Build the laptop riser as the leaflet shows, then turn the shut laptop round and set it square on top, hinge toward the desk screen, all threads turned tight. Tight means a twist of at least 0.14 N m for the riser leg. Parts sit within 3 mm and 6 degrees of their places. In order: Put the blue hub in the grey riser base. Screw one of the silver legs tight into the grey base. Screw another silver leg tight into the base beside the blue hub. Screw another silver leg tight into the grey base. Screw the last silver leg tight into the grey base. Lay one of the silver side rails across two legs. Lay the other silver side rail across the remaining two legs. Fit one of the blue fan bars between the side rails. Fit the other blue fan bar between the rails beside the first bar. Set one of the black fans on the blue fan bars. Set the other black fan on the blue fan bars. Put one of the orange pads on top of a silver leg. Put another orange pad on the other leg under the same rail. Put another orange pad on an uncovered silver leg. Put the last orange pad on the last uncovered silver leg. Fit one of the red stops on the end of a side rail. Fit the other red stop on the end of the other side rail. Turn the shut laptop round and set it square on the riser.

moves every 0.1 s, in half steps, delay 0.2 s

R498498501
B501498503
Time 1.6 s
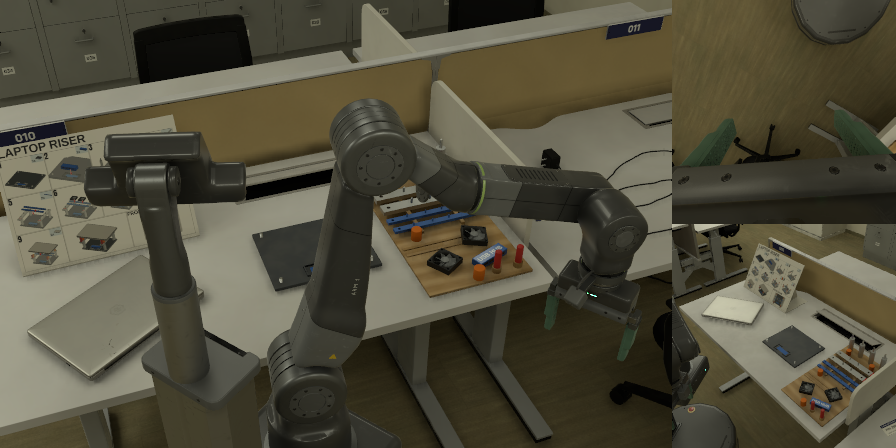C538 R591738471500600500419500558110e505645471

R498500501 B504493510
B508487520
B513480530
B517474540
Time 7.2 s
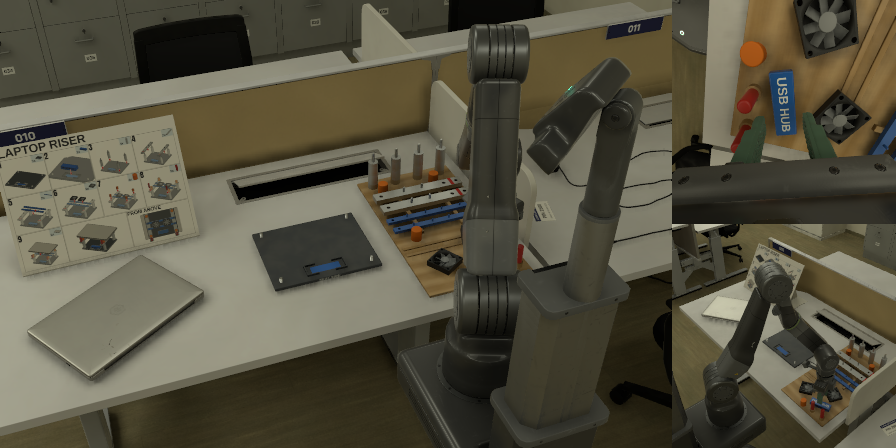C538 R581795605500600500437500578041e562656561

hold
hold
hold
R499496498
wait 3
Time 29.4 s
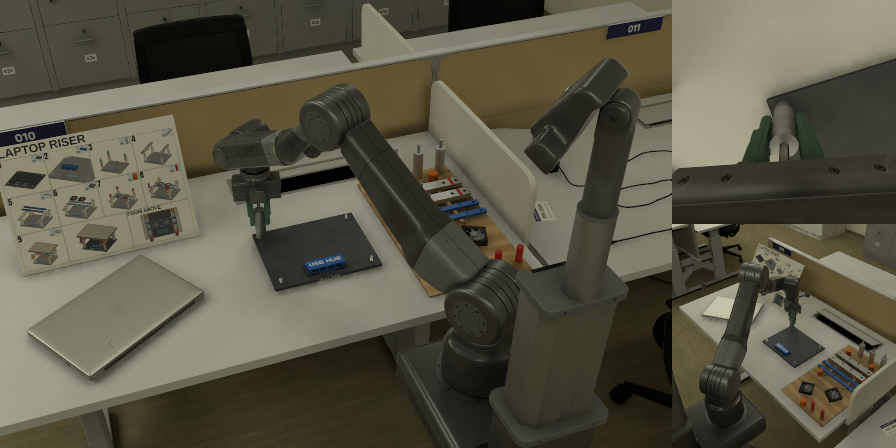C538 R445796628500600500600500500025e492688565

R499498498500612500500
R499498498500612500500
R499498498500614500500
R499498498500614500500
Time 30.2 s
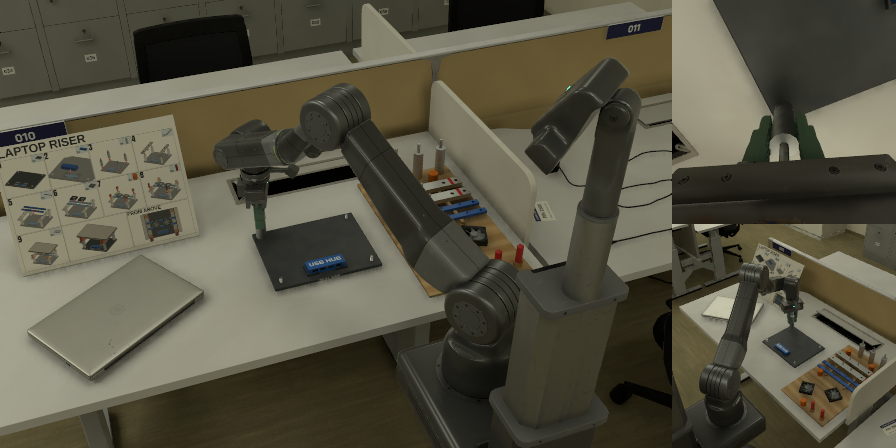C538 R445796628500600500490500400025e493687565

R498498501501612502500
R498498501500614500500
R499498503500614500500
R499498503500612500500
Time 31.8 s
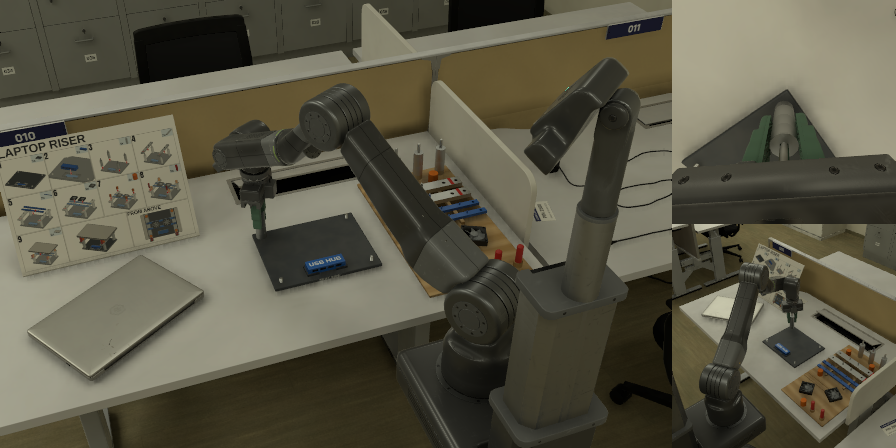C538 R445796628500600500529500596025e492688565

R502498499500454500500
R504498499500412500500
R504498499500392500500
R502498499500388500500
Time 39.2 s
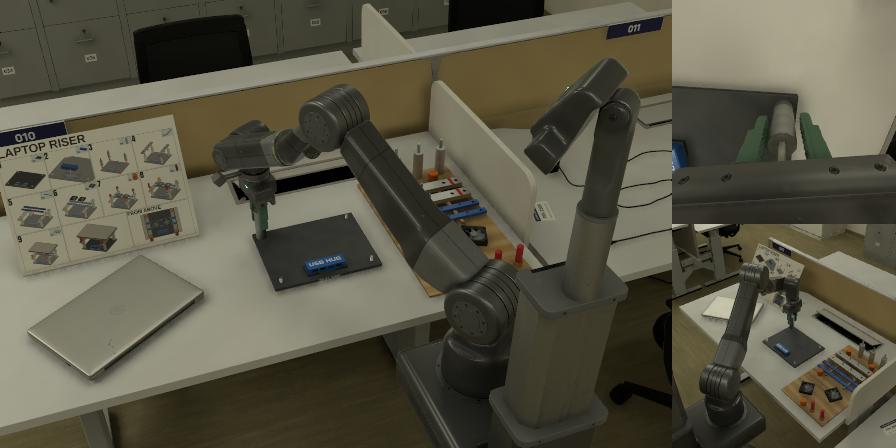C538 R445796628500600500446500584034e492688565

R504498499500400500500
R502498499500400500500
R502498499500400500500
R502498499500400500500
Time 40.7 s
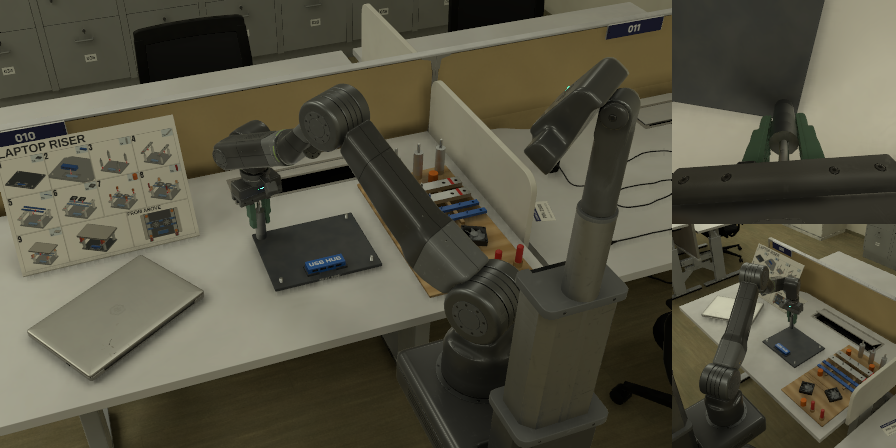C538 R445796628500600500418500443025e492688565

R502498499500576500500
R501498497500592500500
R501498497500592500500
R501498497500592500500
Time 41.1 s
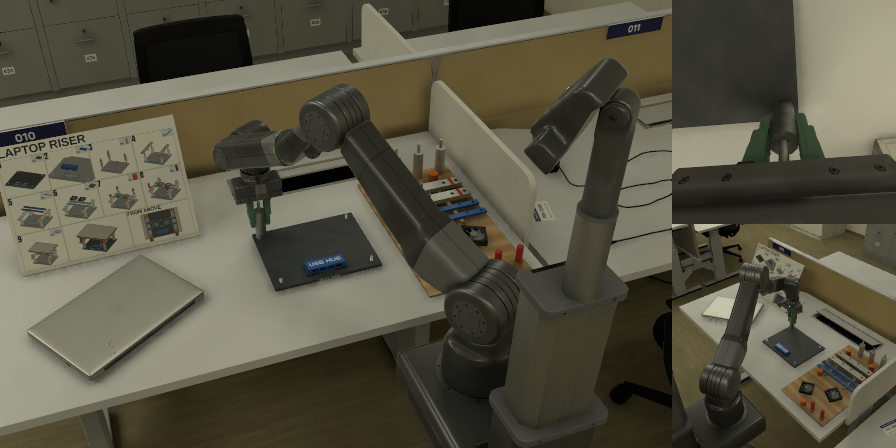C538 R445796628500600500405500468025e492688565

R501498497500592500500
R501498497500592500500
R501498497500590500500
R499498498500584500500
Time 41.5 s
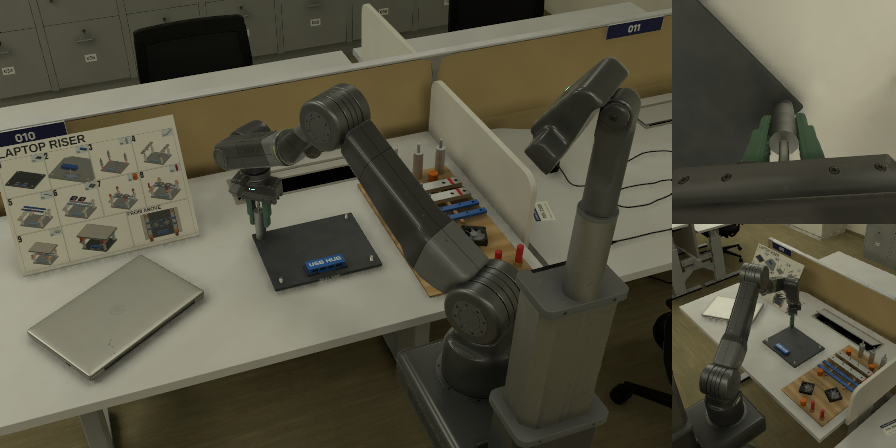C538 R445796628500600500410500543025e492688565

R499498498500574500500
R499498498500562500500
R500498500500552500500
R500498500500540500500
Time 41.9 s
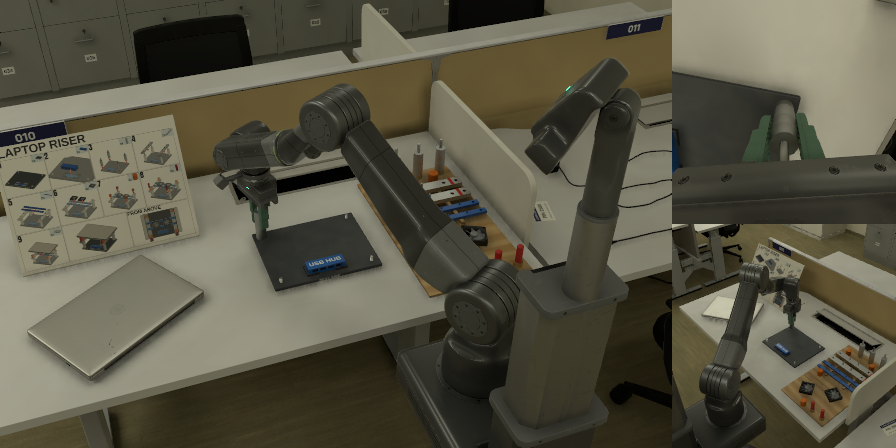C538 R445796628500600500447500585026e492688565

R500498500500530500500
R502498499500518500500
R503498501
hold
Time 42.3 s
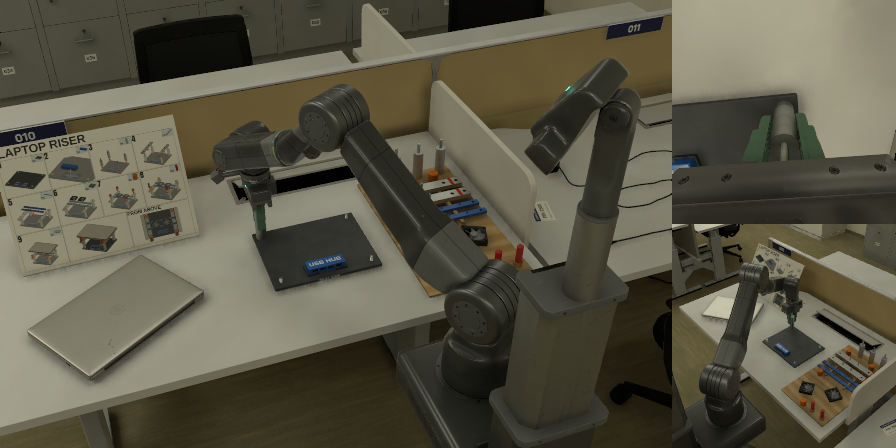C538 R445796627500600500469500595026e492688565

hold
R503498501500502500512
R503496501
hold
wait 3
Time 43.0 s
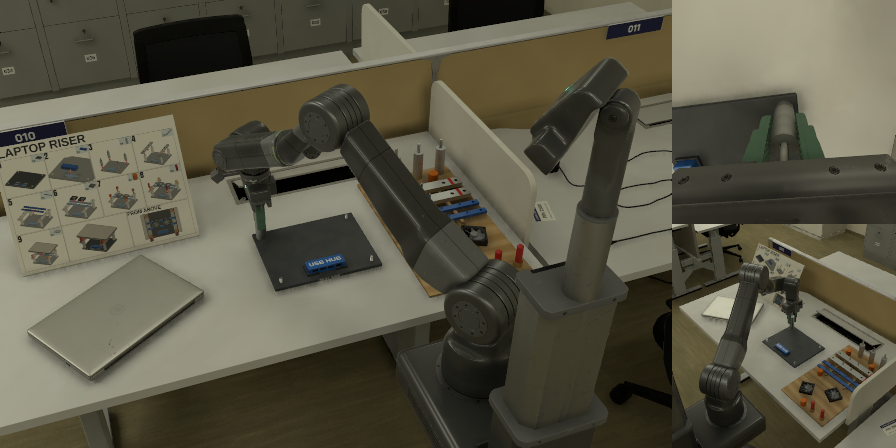C538 R445796628500600500472500596025e492688565

hold
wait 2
R501470497
R502438499
R504408499501492502500
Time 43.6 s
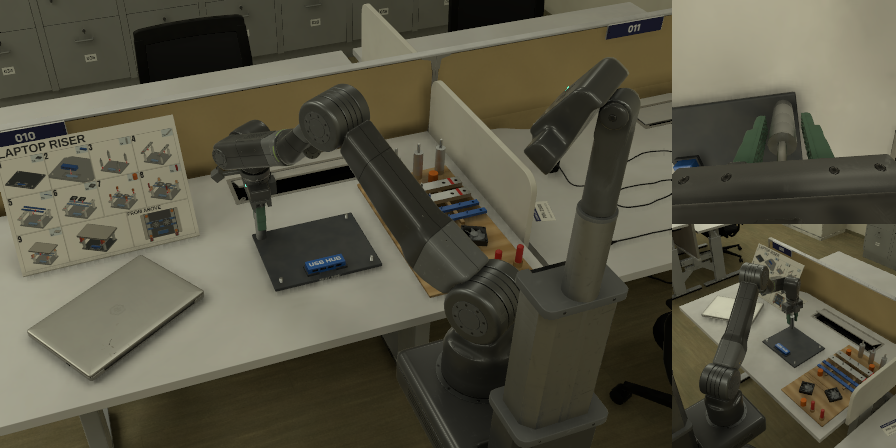C538 R445796628500600500472500596037e492688565

R509398501500476500500
R525416514500446500500
R546450529500420500500
R567478544500406500500
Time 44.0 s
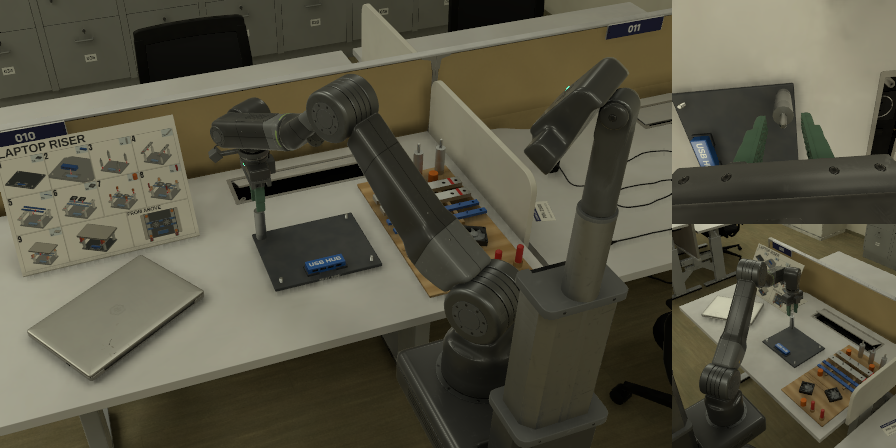C538 R445779628500600500465500594037e497680562

R580492550500404500503
R583498553500402500500
R583498553500402500500
R583498553500402500500
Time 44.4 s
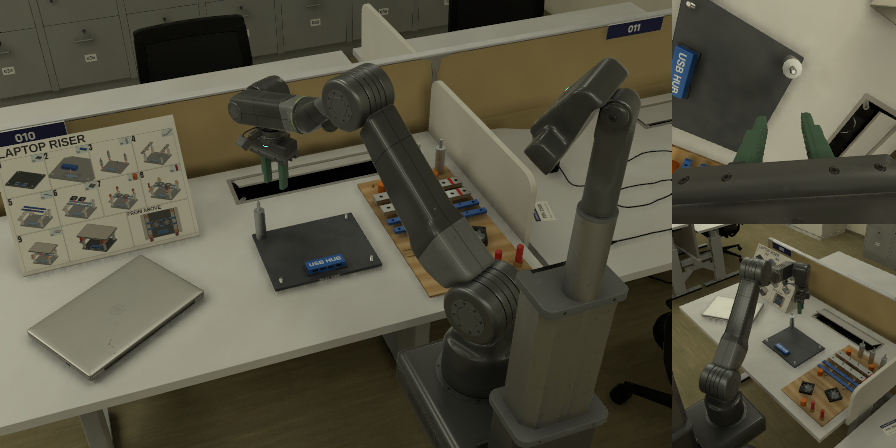C538 R458772637500600500415500553037e504677565

R585498552502402499500
R583500553502402499500
R583498553502404499500
R583498553500404500500
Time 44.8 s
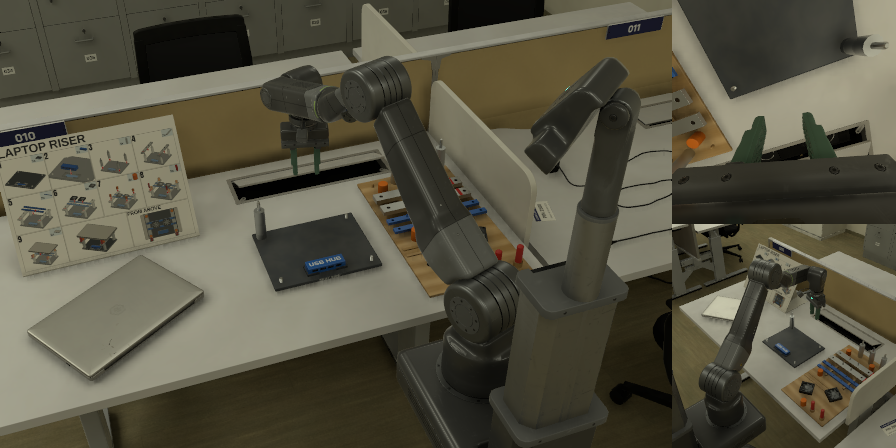C538 R475772648499600500401499484040e512677571

R583498551500402500500
R580502550502404499500
R576502550502412499500
R567502544501438497500
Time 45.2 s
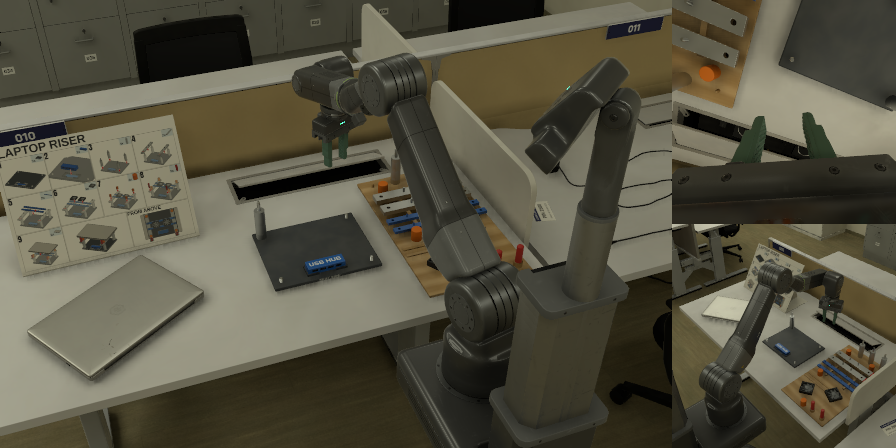C538 R493772660499600500437499423040e520679578

R558502537502466499500
R554506532500486500500
R556508532
R555510534
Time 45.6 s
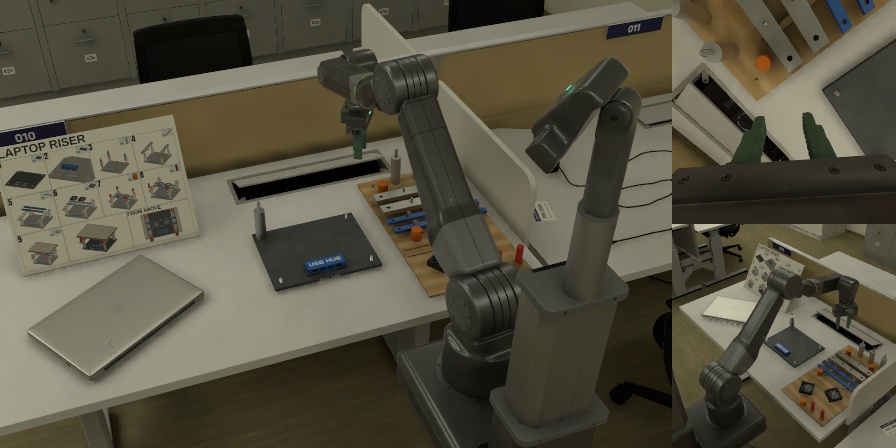C538 R507773670500600500479500402040e526682585

R555508534
R555508534
R554510532
R549508530
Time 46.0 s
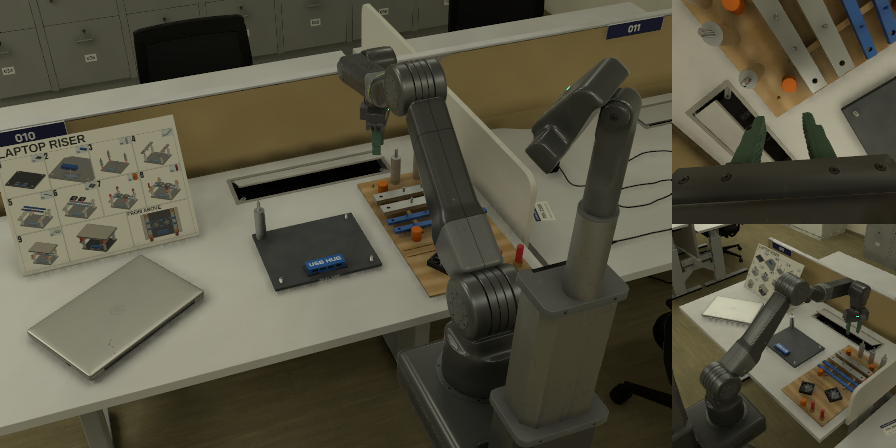C538 R518775677500600500480500402040e531687590

R540506525
R522502513
R507500501
R499498498
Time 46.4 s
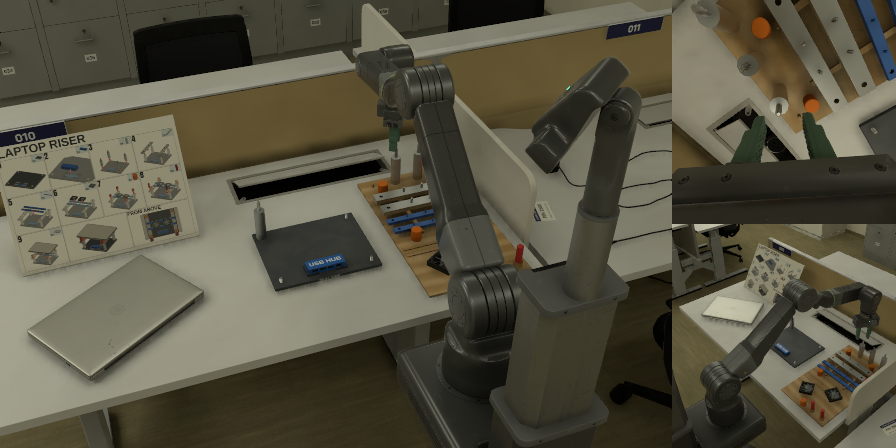C538 R530777684500600500480500402040e536692596

hold
R499502498
R499522498
R499544498
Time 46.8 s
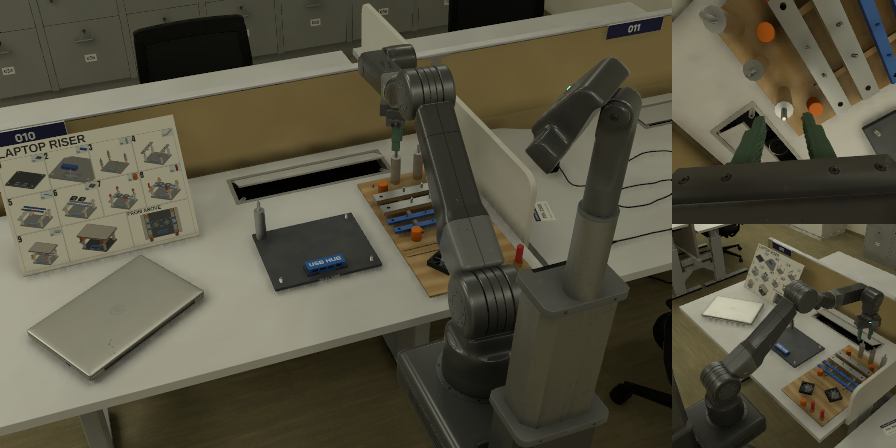C538 R530778685500600500480500402040e536693596

R499564498
R499572498
R499562498
R499544498502500499477
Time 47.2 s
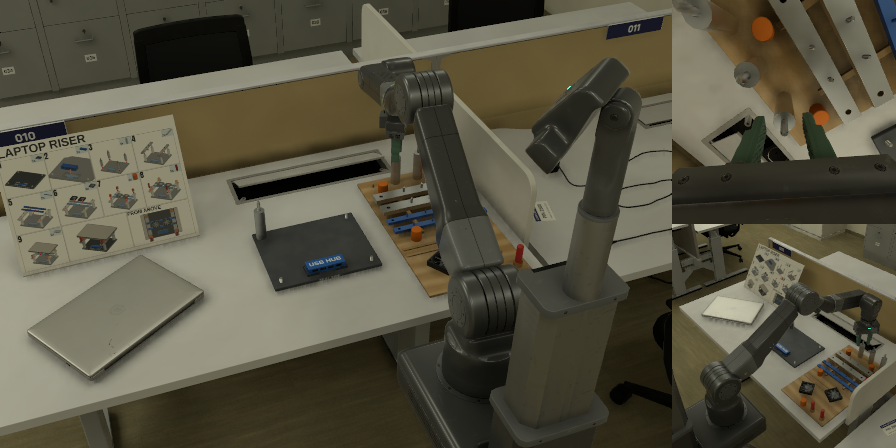C538 R530789685500600500480500402040e536696598

R501522497
R501508497
hold
R499500498
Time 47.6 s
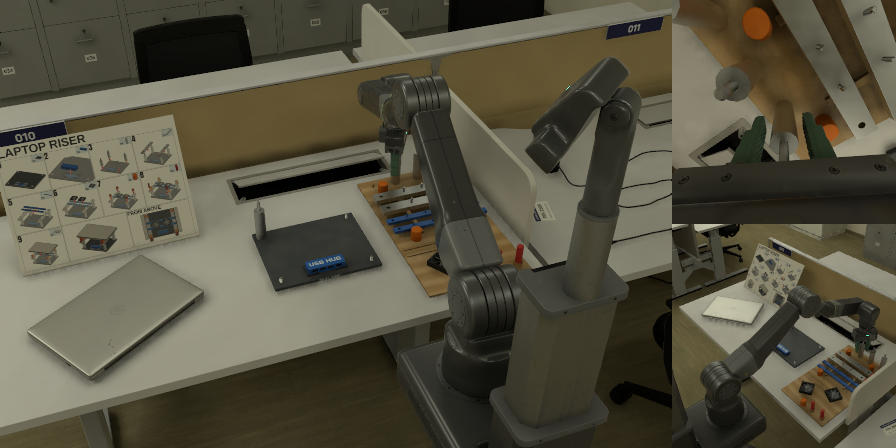C538 R530797685500600500480500402040e535700600

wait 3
R499500498500500500490
hold
hold
R499472496500492500500
R494446490500478500500
R474430461500456500500
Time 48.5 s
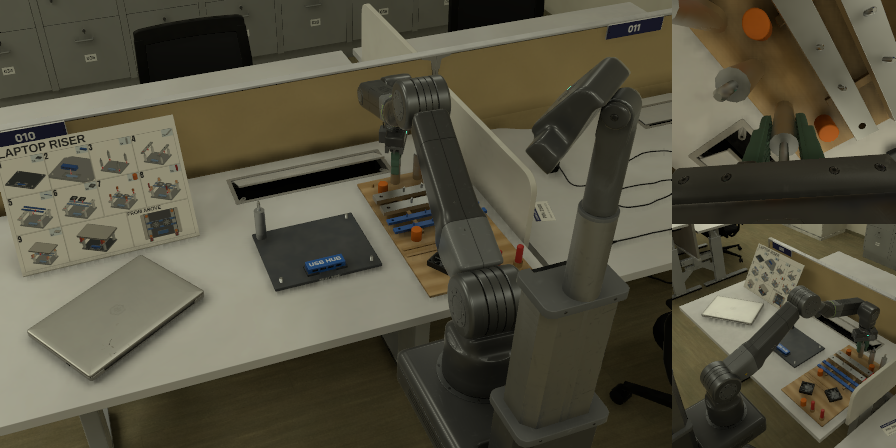C538 R530797685500600500480500402025e535700600

R451436431500436500500
R434454410500428500500
R430474401500426500500
R429490397498428501500
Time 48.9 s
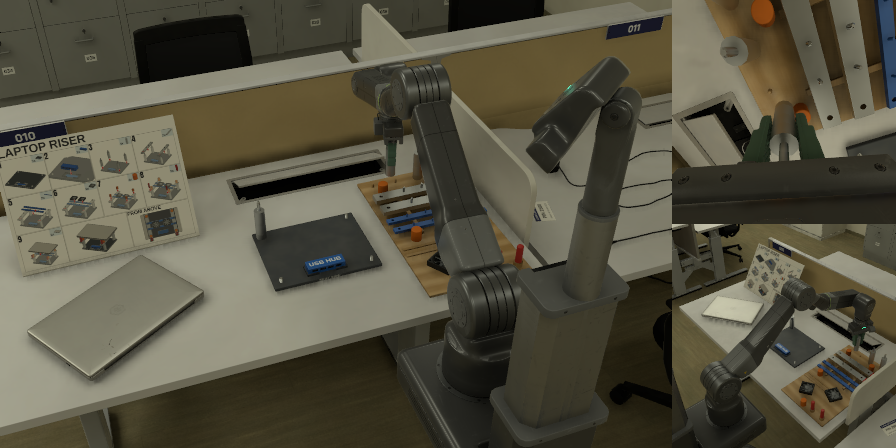C538 R525785678500600500511500401025e533689593

R427496398498428501500
R427498398500428500500
R427498398500428500500
R429498397498428501500
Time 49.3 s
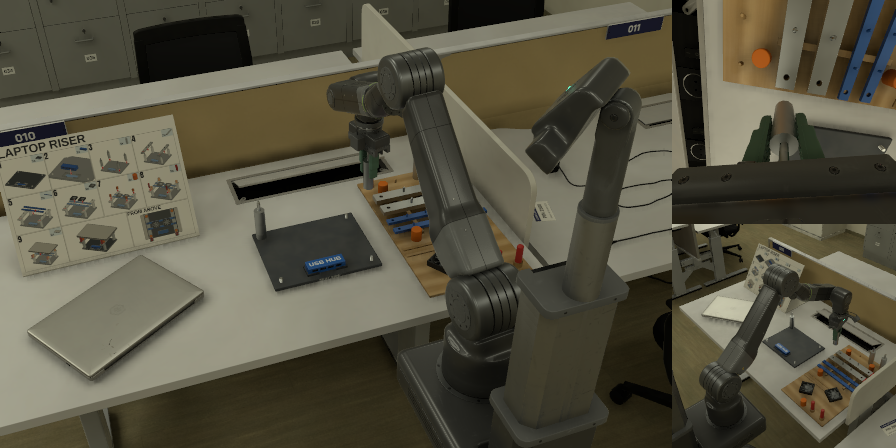C538 R509782656500600500561500421025e527675579

R430498399498428501500
R428496400500430500500
R427498398500430500500
R429498397500428500500
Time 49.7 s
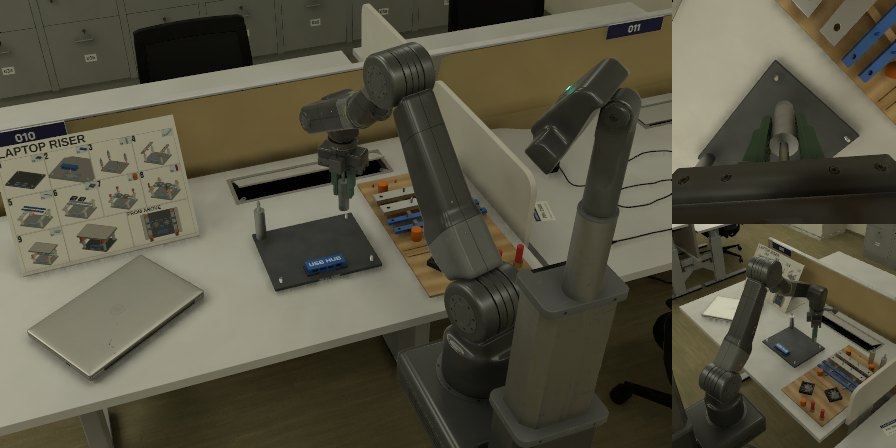C538 R496782637500600500590500457025e520667565

R430498399498428501500
R430498399498428501500
R428498400498430501500
R430498401500430500500
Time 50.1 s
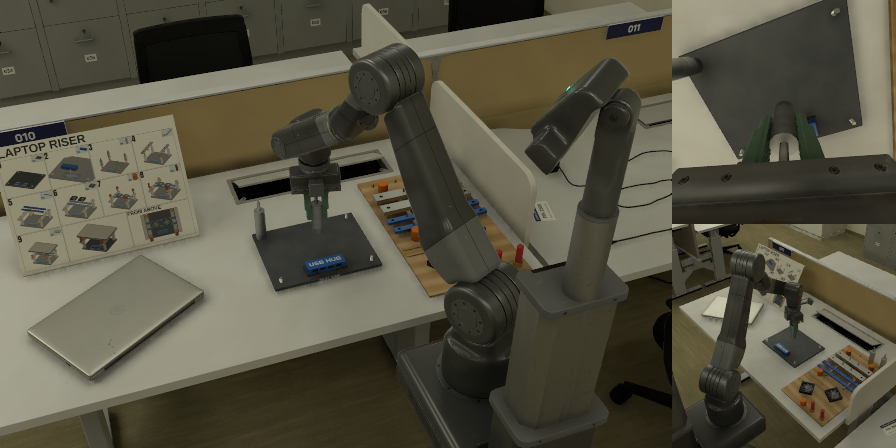C538 R478782612501600500599499516025e514663552

R435500407501434502500
R454508432499452503500
R476518460498472501500
R491514482
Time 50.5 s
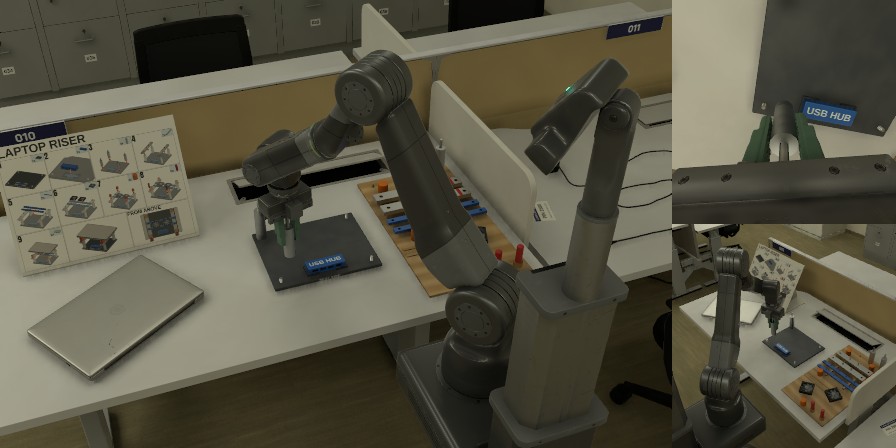C538 R462782591500600501577499563025e508661541

R498504494
hold
R503498501500500500500
R502500499
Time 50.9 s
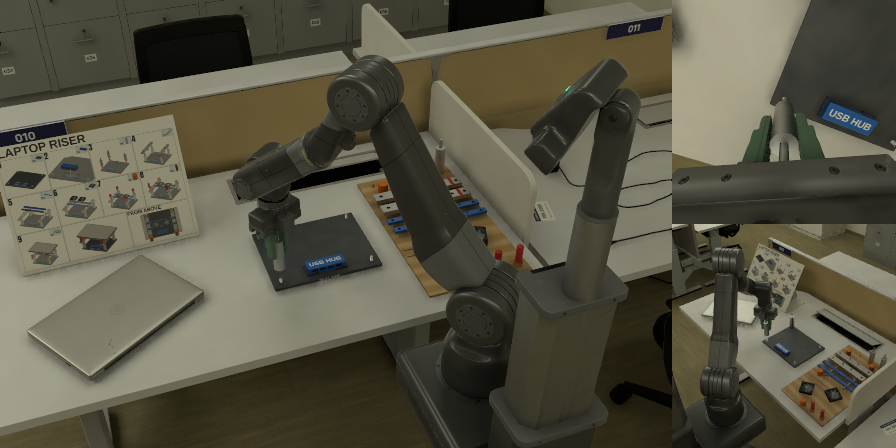C538 R459785586500600500569500573025e506662539

R502520499
R502538499
R504538500
R503526501
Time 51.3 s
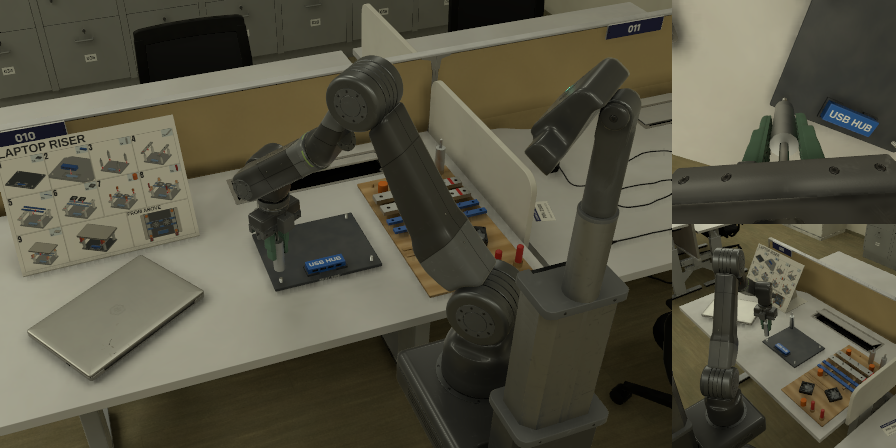C538 R459787586500600500569500573025e505663540

R504520499
R502516499
R502508499
R502500499
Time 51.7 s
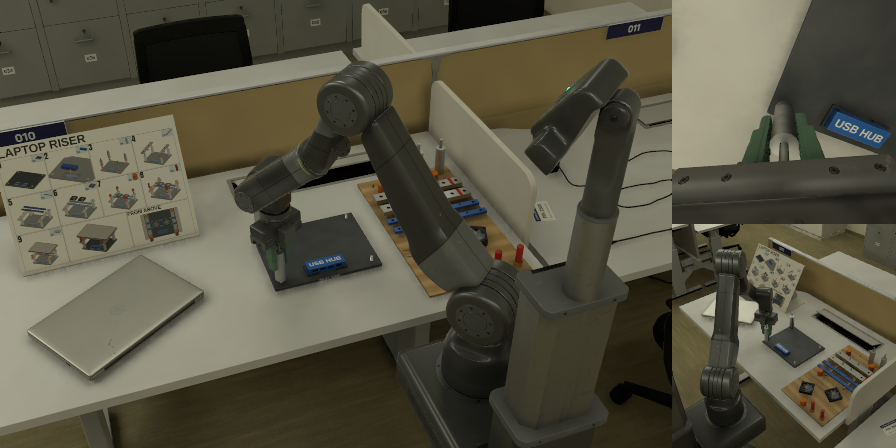C538 R459794586501600500569500573025e501666542

hold
hold
R502500499501546502500
R502502499501592502500
R500502500501612502500
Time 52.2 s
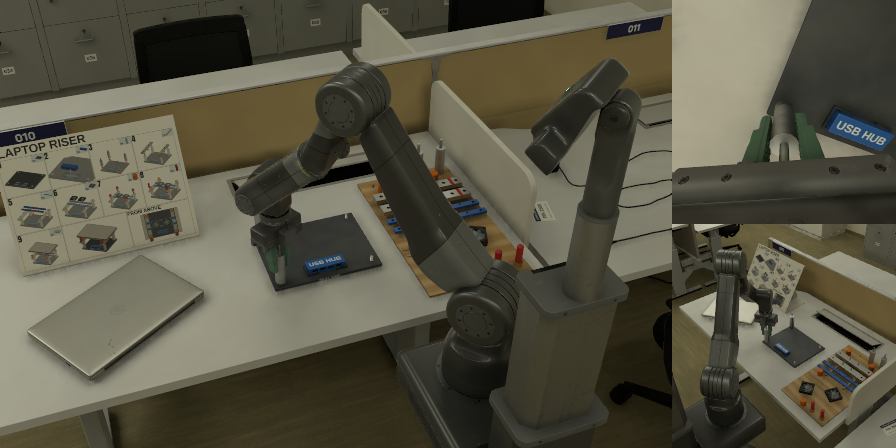C538 R459795586500600500569500573025e501666542

R500502500501614502500
R500502500501614502500
R499502498501612502500
R499502498500612500500
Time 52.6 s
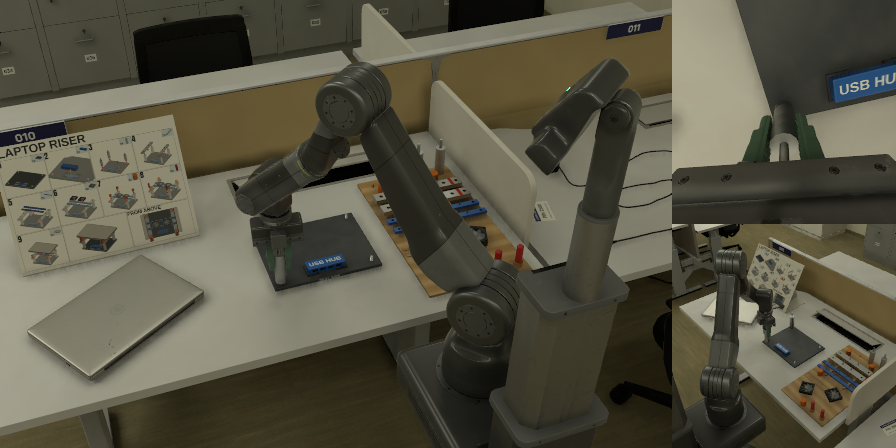C538 R459795586500600500600500507025e501666543

R499502498500614500500
R499502498500614500500
R498502501500614500500
R498502501500612500500
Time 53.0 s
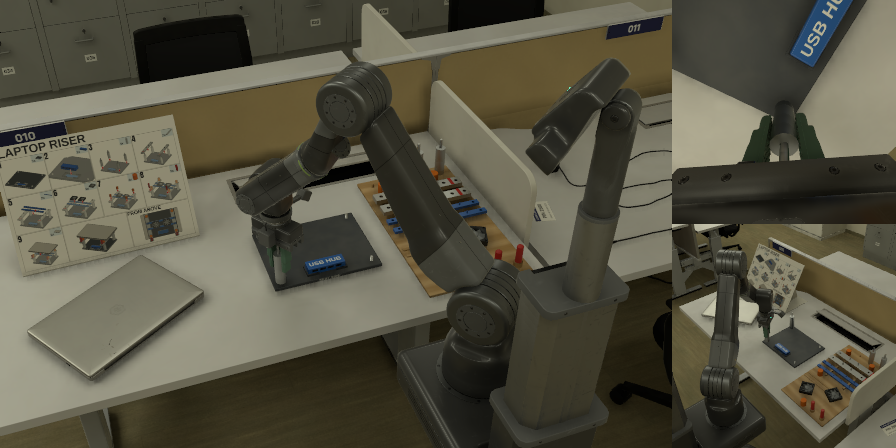C538 R459795586500600500572500431025e501666543

R498502501500612500500
R498502501500614500500
R498502501500614500500
R498502501500614500500
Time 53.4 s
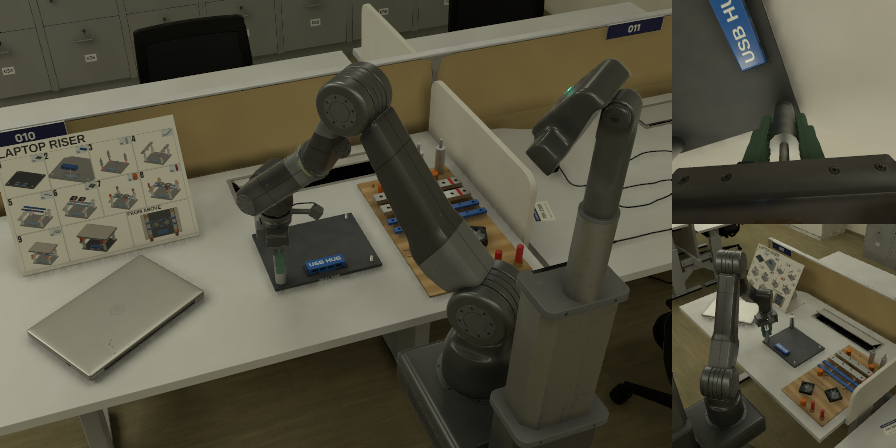C538 R459795586500600500497500400025e501666542

R498502501500614500500
R498502501500612500500
R499502503500612500500
R499502503500614500500
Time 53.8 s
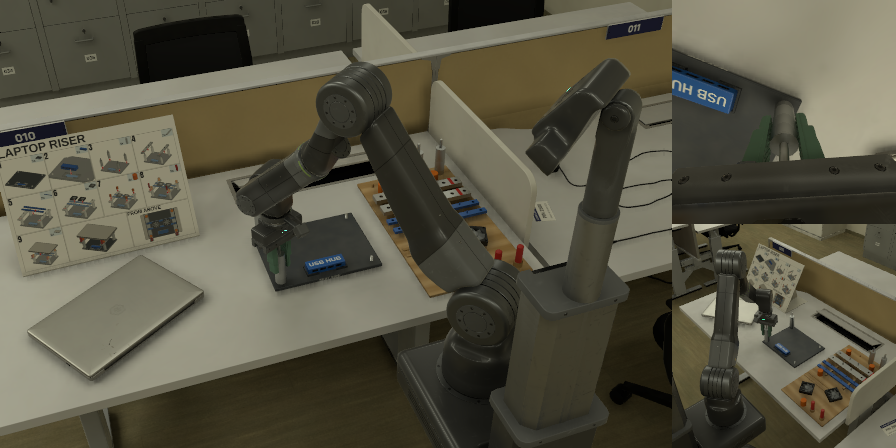C538 R459795586500600500423500436025e501666542

R499502503500614500500
R499502503500614500500
R499502503500612500500
R501502502500612500500
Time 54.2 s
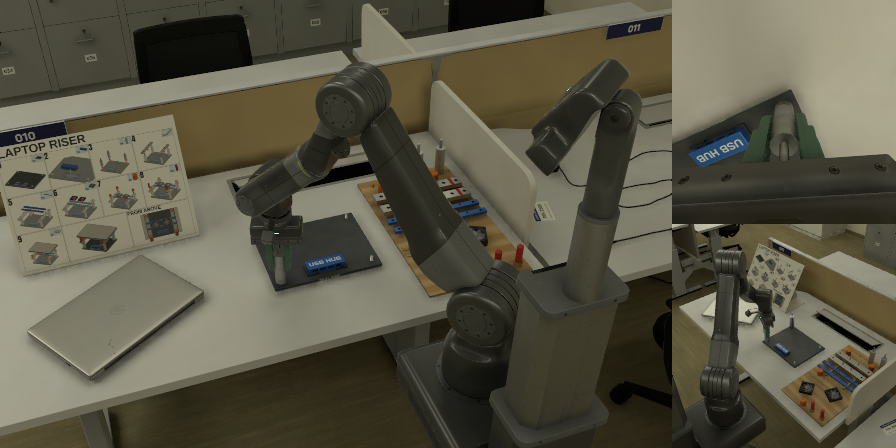C538 R459795586500600500401500513025e500666542

R501502502500614500500
R501502502500614500500
R501502502500614500500
R501502502501614502500
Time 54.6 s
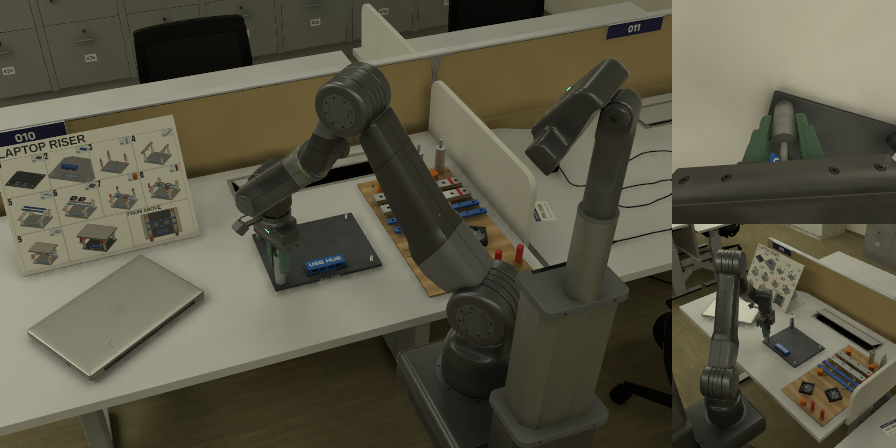C538 R459795586500600500443500582025e500666542

R501502502500604500510
R503502501500564500509
R502502499501512502500
R502502499500454500500
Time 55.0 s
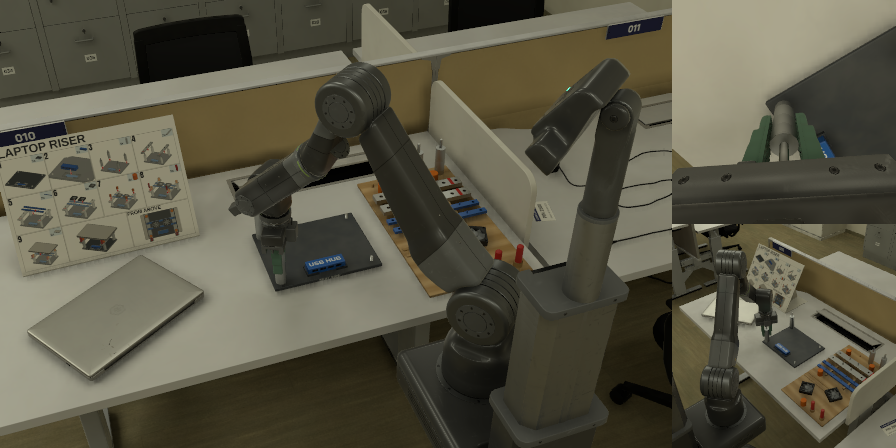C538 R459795586500600500521500598025e500667543

R502502499500410500500
R502500499501392502500
R502498499501390502500
R503498501500388500500
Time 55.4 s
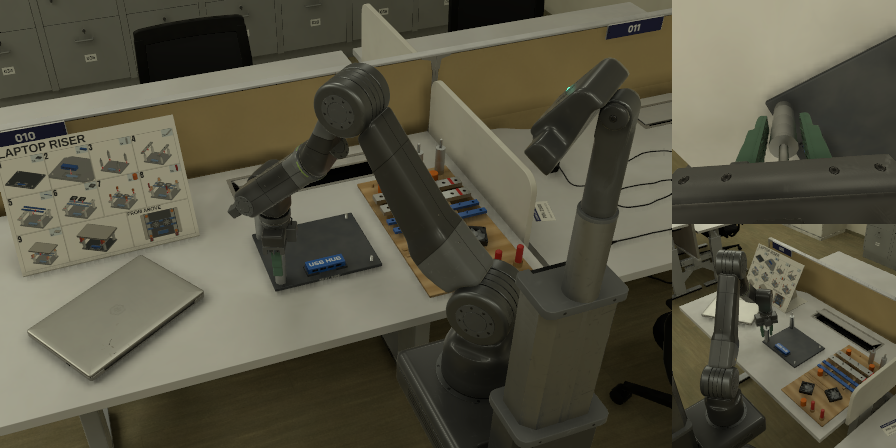C538 R459796586501600500497500600034e500667543

R502498499500388500500
R502498499500388500500
R504498499500388500500
R504498499500388500500
